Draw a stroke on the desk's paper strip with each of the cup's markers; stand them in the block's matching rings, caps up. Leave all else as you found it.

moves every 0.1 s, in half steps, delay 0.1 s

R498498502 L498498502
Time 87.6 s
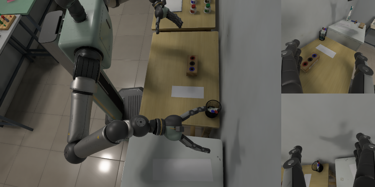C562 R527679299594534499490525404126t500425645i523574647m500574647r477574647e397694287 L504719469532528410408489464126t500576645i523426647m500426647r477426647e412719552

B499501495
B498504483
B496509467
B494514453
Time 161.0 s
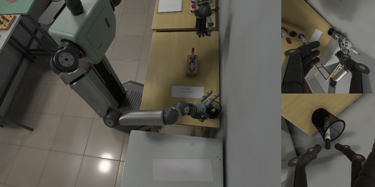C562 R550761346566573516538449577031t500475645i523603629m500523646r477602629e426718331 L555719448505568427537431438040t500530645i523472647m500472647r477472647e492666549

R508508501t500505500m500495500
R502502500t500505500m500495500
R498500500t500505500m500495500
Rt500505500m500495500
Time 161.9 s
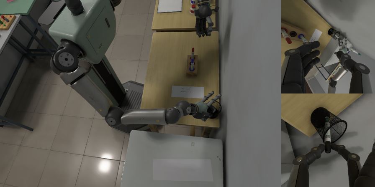C562 R551763346566574515539449577013t500484645i523603629m500514647r477602629e428718332 L555719448505568427537431438040t500530645i523472647m500472647r477472647e492666549

R495476493t500513495m500481491r500494505
R492452489t500516493i500494505m500477488r500494505
R486432484i500494505m500477488r500494505
R485420481t500516493i500494505m500476488r500494505 L495498495500498500500
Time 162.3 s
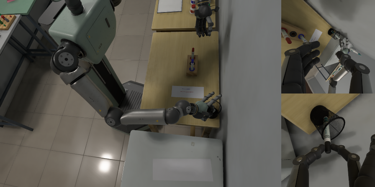C562 R551758345566573515539449577009t500485644i523597634m500512646r477598633e428716331 L555719448505568427537431438040t500530645i523472647m500472647r477472647e492666549

R483416481i500493505r500493505 L486502475500494500500
R480418485505500497500r500493504 L475506453502492498500
R469444501512502490500r500494504 L465508428503488496500
R454474519521506481500i500497502r500493504e441550501 L457510412501484496500
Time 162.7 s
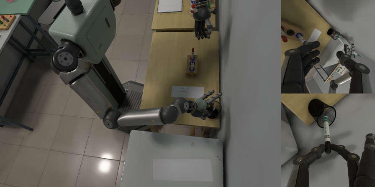C562 R548741341567572516538448576009t500485644i523590640m500512646r477590639e428711326 L552720443508569428539431439040t500530645i523472647m500472647r477472647e493667549

R449488528526508476500i500496502r500493504 L452510405501482496500
R449492530526508476500 L452510405501482496500
R450494533526508476500 L453512403501482496500
R453494531524508474500i500497502r500497501 L455514404501482496500
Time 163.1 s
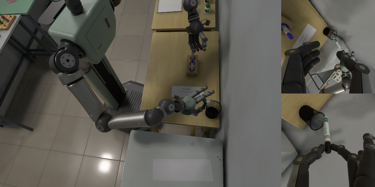C562 R538736347578558523533430564009t500485644i523585642m500512646r477583643e412723327 L543722423518569430545431444040t500530645i523472647m500472647r477472647e499670541

R453494531524508474500i500496502 L455512404501482496500e546512416
R450494533526508474500 L453512403501482496500e545510406
R450492533526508474500i500499500r500498501 L454510408501482496500e540514399
R450494535526508474500i500498500 L455512412501482496500e535512392
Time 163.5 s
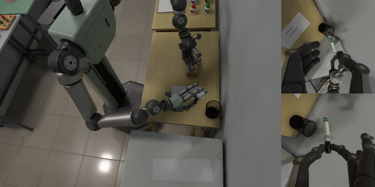C562 R528735354589537527521415548009t500485644i523581644m500512646r477579644e393735334 L534726402529569434551430450040t500530645i523472647m500472647r477472647e508673524

R453492531524508476500 L465508428501486496500
R457492530522506477500i500497501 L476504450501490496500
R465494527517506480500 L486502475
R475496518514506486500 L495500495500498500500
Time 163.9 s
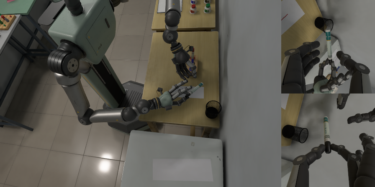C562 R518733360595516527507405530009t500485644i523579644m500512646r477578645e376743346 L526728385537569438555430455040t500530645i523472647m500472647r477472647e514675504

R486498512
hold
hold
hold
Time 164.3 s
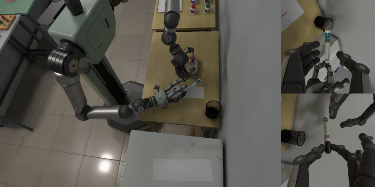C562 R515733363597508525502403524009t500485644i523578645m500512646r477578645e371745352 L526728385538569438556430456040t500530645i523472647m500472647r477472647e514675503

R498498502500500498500
hold
L497498504
hold
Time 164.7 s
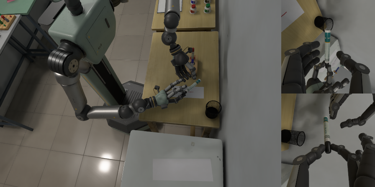C562 R515733363597508525501403524009t500485644i523578645m500512646r477578645e371745352 L526728385538569438555430455040t500530645i523472647m500472647r477472647e514675503

hold
hold
L501508494497498504500t500496500i500504500m500504500r500503500
L504518486497498506500t500494500i500505500m500505500r500505500
L507526479497498506500i500505500m500505500
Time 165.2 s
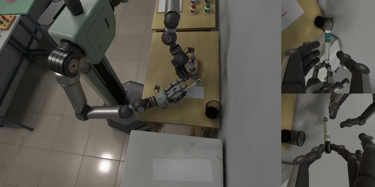C562 R515733363597508525501403524009t500485644i523578645m500512646r477578645e371745352 L526729384538569438556430456039t500529645i523472647m500473647r477473647e514676503

L510528475497498504500t500494500i500505500m500505500r500505500
L508526477498498502500t500494500i500505500m500505500r500505500
L506518485t500494500i500505500m500505500r500505500
L504508490t500494500i500505500m500505500r500505500
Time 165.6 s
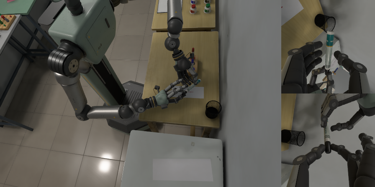C562 R515733363597508525501403524009t500485644i523578645m500512646r477578645e371745352 L528735379536569438559431458026t500522645i523479647m500479647r477479647e514680499

L501502496t500494500i500505500m500505500r500505500
L498500500t500494500i500505500m500505500r500505500
Lt500494500i500505500m500505500r500505500
Lt500500499i500501500m500502500r500505500
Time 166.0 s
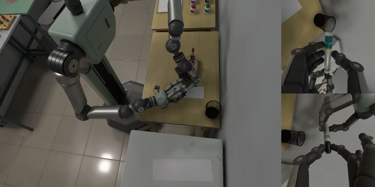C562 R515733363597508525501403524009t500485644i523578645m500512646r477578645e371745352 L529737378537569437559431459015t500517645i523484647m500484647r477484647e514681498

Lt500497499i500502500r500501500
Lt500486494i500507497m500506497r500505497
Lt500475488i500512495m500512495r500511495
Lt500469482i500517493m500516493r500515493
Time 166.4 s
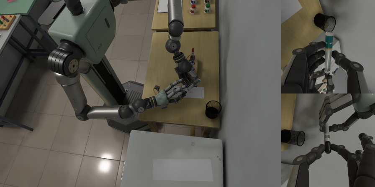C562 R515733363597508525501403524009t500485644i523578645m500512646r477578645e371745352 L529737378536569437559431459013t500516645i523485647m500485647r477486647e514681498

Lt500470483i500516493
Rt500519491m500472485
Rt500526485i500501500m500462475r500501499 L500498502r500515494
Rt500527485m500461474 L501500504
Ri500499500r500500499 L505500509
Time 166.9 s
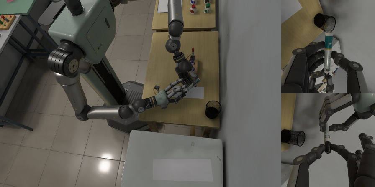C562 R515733363597508525501403524008t500486644i523578645m500512646r477578645e371745352 L529737378536569437559431459010t500514645i523485647m500486646r477487646e514681498

Rm500461473r500499500 L510502514
L514504516
L516504517
L519506519
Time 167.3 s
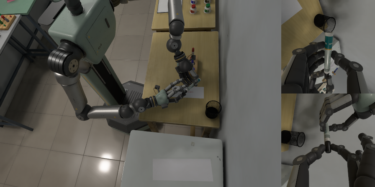C562 R515733364596508525501403524008t500486644i523577645m500512646r477578644e371745352 L530737379536569437559431459010t500514645i523486646m500486646r477486646e513681500

L519506521
L522508526
L527512535502502498500
L515520531512506490500
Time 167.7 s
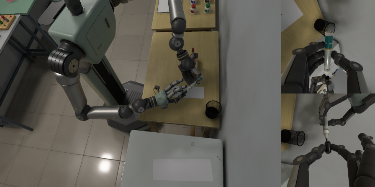C562 R515733363597507525501403524008t500486644i523577645m500512646r477577645e371745352 L534739383537569437559431459010t500514645i523486646m500486646r477486646e513682504

L497528522519510481500
L484532512524512477500
L482532509524514476500
L480530511524514476500
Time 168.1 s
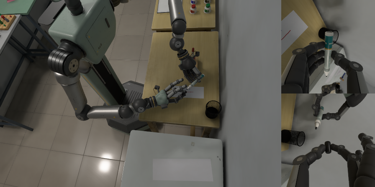C562 R515733363597508525501403524008t500486644i523577645m500512646r477577645e371745352 L536745389541572443548431447010t500514645i523486646m500486646r477486646e513681505

L480532513524512476500
L482532511524512476500
L482532511526514476500
L480532511526514476500
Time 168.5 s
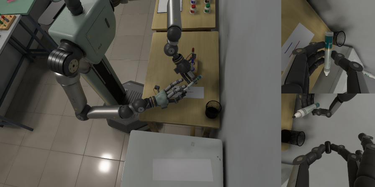C562 R515733363597508525501403524008t500486644i523577645m500512646r477577645e371745352 L532752391549573452529434430010t500514645i523486646m500486646r477486646e513682499

L480532511524512476500e502502462
L480534511524512476500
L482532511524512476500
L482532511524512476500
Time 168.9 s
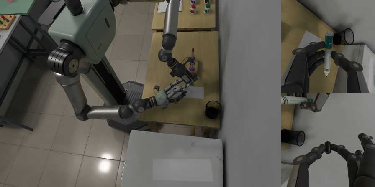C562 R515733363597507525501403524008t500486644i523577645m500512646r477577645e371744352 L528760393558571460510446417010t500514645i523486646m500486646r477486646e514683491

L482534511524514477500
L480534511524512477500t500472484i500516493
L482534511522512477500
L487540506515508484500
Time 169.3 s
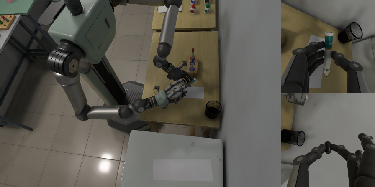C562 R515733363597508525501403524008t500486644i523577645m500512646r477577645e371744352 L525768396566567467493461408010t500514645i523486646m500486646r477486646e512686483

L495540503507504493500
L497526504
hold
hold
